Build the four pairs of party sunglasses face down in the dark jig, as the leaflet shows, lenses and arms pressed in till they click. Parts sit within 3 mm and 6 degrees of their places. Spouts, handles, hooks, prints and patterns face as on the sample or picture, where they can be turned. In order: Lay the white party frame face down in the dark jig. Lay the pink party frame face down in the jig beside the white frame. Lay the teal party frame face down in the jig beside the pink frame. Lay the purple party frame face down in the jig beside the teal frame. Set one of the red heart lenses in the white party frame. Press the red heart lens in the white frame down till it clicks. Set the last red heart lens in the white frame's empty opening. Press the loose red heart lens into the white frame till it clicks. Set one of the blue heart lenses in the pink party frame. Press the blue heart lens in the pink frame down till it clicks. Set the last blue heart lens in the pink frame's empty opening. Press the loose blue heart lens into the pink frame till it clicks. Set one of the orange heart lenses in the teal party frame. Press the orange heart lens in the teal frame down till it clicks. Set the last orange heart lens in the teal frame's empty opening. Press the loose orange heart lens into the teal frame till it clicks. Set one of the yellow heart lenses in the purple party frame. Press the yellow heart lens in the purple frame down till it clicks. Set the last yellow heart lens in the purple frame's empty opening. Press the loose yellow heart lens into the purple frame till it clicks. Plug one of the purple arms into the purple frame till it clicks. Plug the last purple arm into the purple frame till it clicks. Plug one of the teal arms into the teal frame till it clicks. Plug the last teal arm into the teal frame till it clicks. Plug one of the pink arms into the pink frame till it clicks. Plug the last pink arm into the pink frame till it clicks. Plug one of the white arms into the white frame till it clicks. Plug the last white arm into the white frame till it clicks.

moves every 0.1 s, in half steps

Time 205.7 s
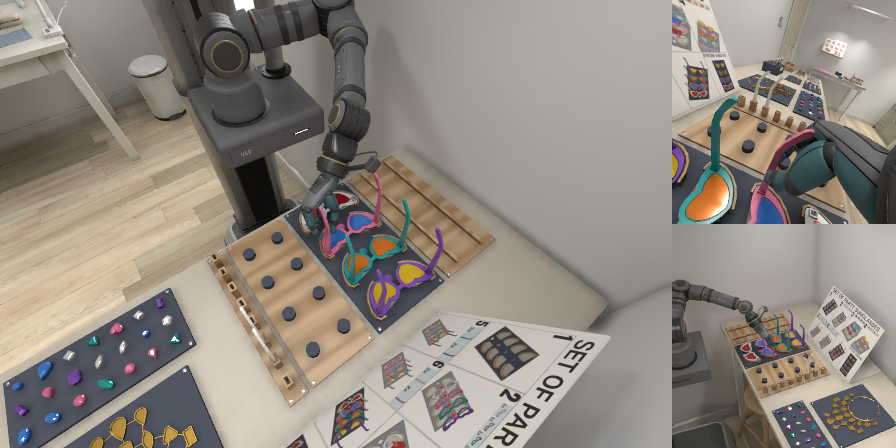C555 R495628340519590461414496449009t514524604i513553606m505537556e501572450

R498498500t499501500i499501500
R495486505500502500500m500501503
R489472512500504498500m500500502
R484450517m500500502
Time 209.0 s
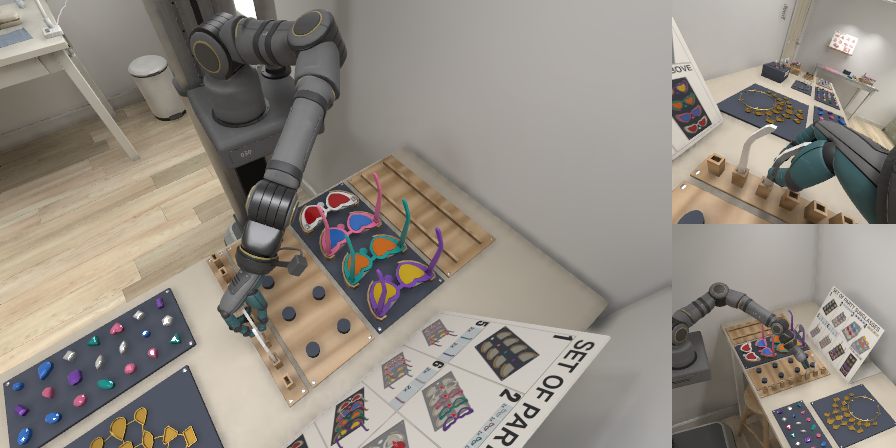C555 R466629292522590463414500449000t513529604i514545605m505537562e493566399

Ri500496500
Rt500501500i500499500
Rt500505498i501495498m500500498
Rm500500497e495488497
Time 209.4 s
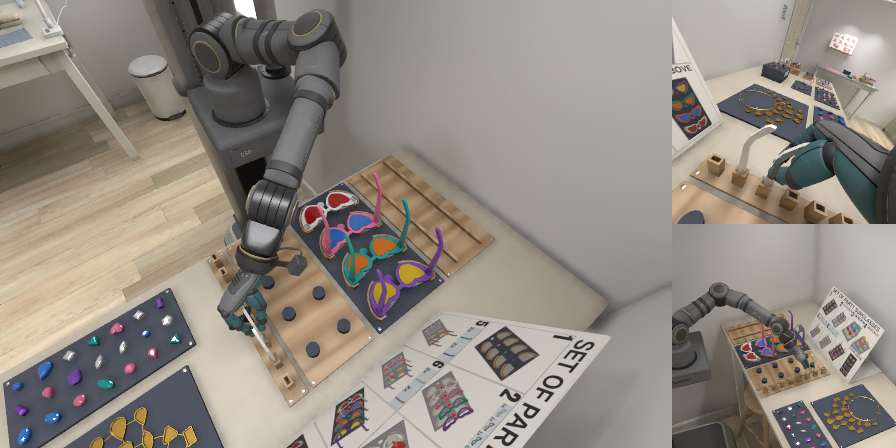C555 R466629292522590463414500449000t513530604i514544605m505537562e493566399

Rt500507498i501493498e487472493
Rm500500497e480458489
Rm500500497e474452486
Re470452485
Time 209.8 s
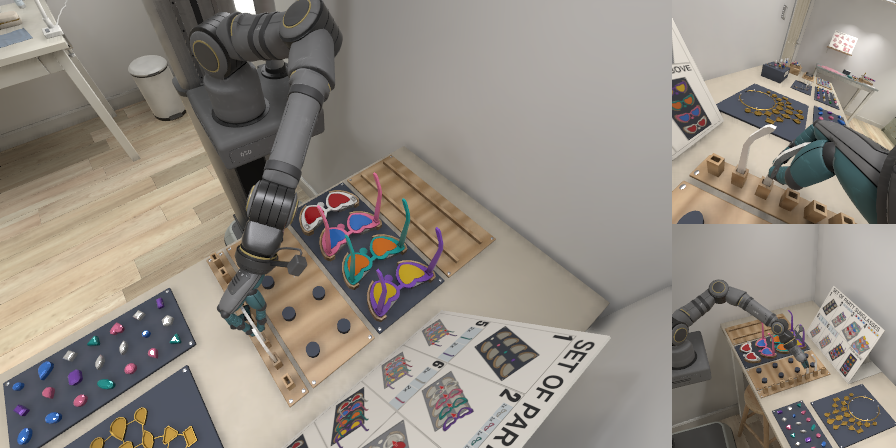C555 R466629292522590462414500449000t513531604i514543606m506537558e491561397

R500498498m500500497e470456487
R500486498e473460492
R500468498
R502436500
